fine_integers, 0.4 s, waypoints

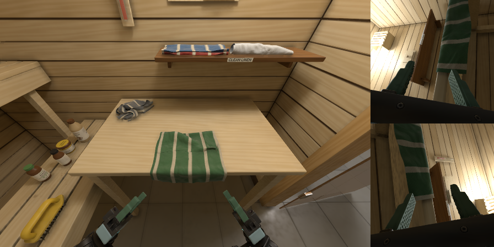R 371 -164 756, 68 55 48, -59 1 81, 62. L 361 162 777, 63 -68 37, 49 -3 -87, 61. Base. Head 0 42. Camera 215 0 1262, 74 0 -67, 0 -100 0
37052,-16422,75616,3050,11813,16582,6201,36115,16233,77711,-2778,13704,-17653,6069,0,0,0,-16,7322

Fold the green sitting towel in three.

38001,-15825,72533,1508,10434,16425,6201,37896,13883,73157,-1372,10752,-16840,6069,5,-2,0,-36,7321
